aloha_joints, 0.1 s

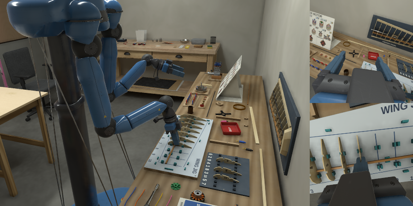R joints -33 0 104 -11 -94 47, 432 -38 40, 25 -7 -97, -27 -96 0, 2. L joints 33 -15 144 34 -66 -28, 467 330 310, 94 0 -34, 0 -100 0, 94. Torso joints 732. Base. Camera 403 -1171 752, -7 92 -40, 100 6 -2
[0.574, -0.266, 2.514, 0.594, -1.156, -0.482, 1.00, -0.576, 0.001, 1.819, -0.193, -1.643, 0.814, 0.03, 0.732, 0.000, 0.000, 0.000]

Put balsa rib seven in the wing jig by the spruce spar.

[0.574, -0.266, 2.514, 0.593, -1.157, -0.481, 1.00, -0.576, 0.001, 1.819, -0.194, -1.643, 0.814, 0.15, 0.732, 0.000, 0.000, 0.000]
